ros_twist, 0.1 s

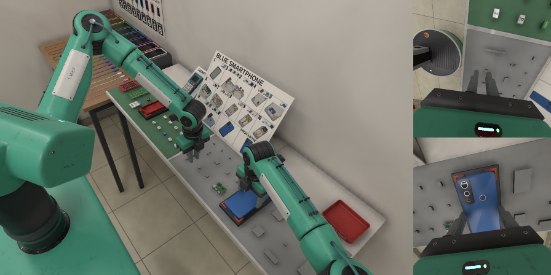R 569 -13 37, -1 0 -100, 1 -100 0, 75. L 503 219 65, -1 0 -100, 100 2 -1, 17. Base. Camera 138 -329 839, 43 55 -71, 80 -61 1

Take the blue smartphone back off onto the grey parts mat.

right_twist: {linear: {x: 0.002, y: -0.001, z: 0.010}, angular: {x: 0.00, y: 0.00, z: 0.00}}
right_gripper: {position: 0.069}
left_twist: {linear: {x: 0.000, y: 0.000, z: 0.000}, angular: {x: 0.00, y: 0.00, z: 0.00}}
left_gripper: {position: 0.017}
cmd_vel: {linear: {x: 0.000, y: 0.000}, angular: {z: 0.00}}
